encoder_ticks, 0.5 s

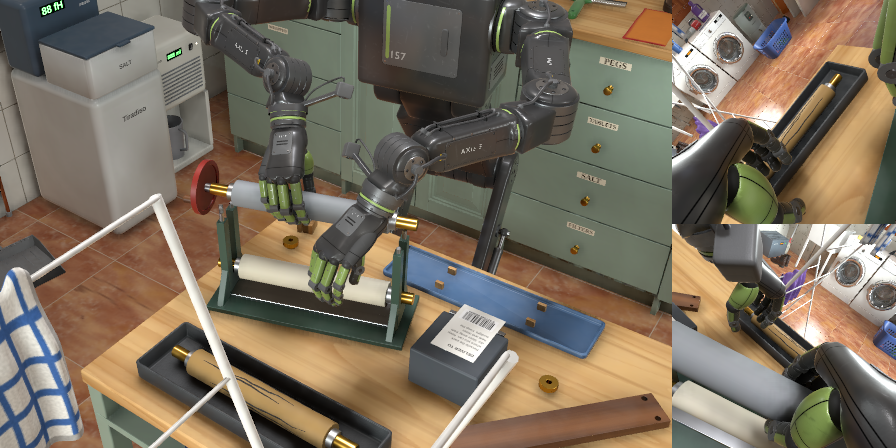R joints 101 26 -99 91 72 -54 68, 576 -10 207, -4 25 -97, 98 17 1, 30, tips 15 25 124, 20 70 125, 4 69 125, -13 68 121, -28 72 109. L joints 89 21 -87 56 83 -56 7, 686 104 171, 0 2 -100, -88 48 1, 39, tips 15 -20 125, 21 -73 126, 4 -74 125, -12 -74 122, -27 -77 109. Torso joints 404. Base. Camera 1578 539 1011, -72 -36 -59, -44 90 0
3192,2349,922,3081,2871,1428,2818,30,15,25,124,20,70,125,4,69,125,-13,68,121,-28,72,109,3065,2285,1059,2680,2988,1416,2129,39,15,-20,125,21,-73,126,4,-74,125,-12,-74,122,-27,-77,109,404,0,0,2048

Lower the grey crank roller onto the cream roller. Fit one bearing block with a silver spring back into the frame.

3154,2348,899,3084,2819,1460,2847,15,16,53,114,20,52,120,5,62,123,-12,64,119,-27,70,109,3064,2287,1058,2682,2987,1418,2131,39,15,-19,125,21,-74,126,4,-74,125,-12,-74,122,-27,-77,109,405,0,0,2048
